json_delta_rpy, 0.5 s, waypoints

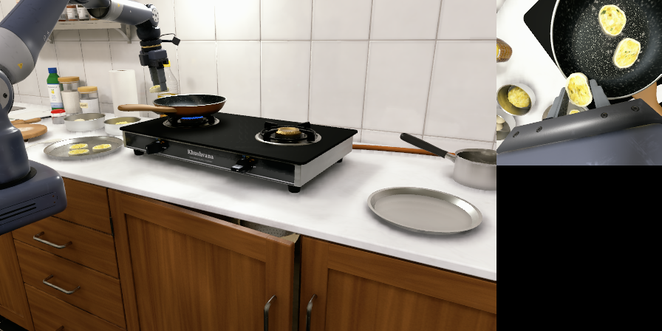R 685 189 1073, 13 -3 -99, -28 -96 0, 42. Base. Camera -217 -835 1242, 76 56 -33, 59 -81 -1

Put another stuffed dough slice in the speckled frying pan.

{"arm": {"position": {"x": 34.9, "y": -59.4, "z": -7.6}, "rotation": {"roll": -0.3, "pitch": -0.5, "yaw": 0.0}, "grip": 0.42}, "base": {"forward": 0.0, "left": 0.1, "turn_left": 0.0}}
